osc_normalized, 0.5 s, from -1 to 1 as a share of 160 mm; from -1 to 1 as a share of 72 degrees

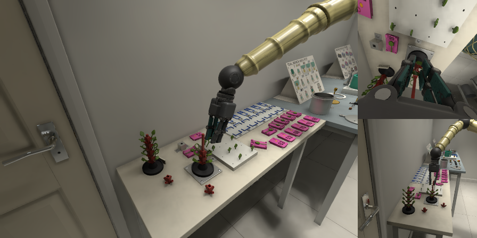R 772 46 130, 2 34 -94, -100 4 0, 19. Camera 400 473 506, 72 -52 -46, -61 -79 -7

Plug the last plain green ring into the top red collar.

[-0.044, 0.029, -0.043, 0.003, 0.015, 0.014, 0.99]
